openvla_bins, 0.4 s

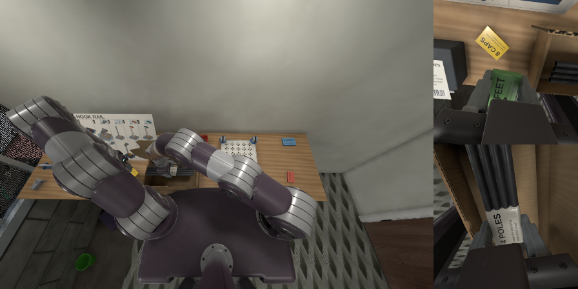R -252 140 839, -1 51 86, 2 -86 51, 48. L -469 122 803, 0 50 87, 100 8 -4, 44. Base. Head 0 60. Camera 906, 0 -50 -87

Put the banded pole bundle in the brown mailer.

128 138 164 128 127 125 103 128 128 128 128 128 128 92 128 128 128 128 128
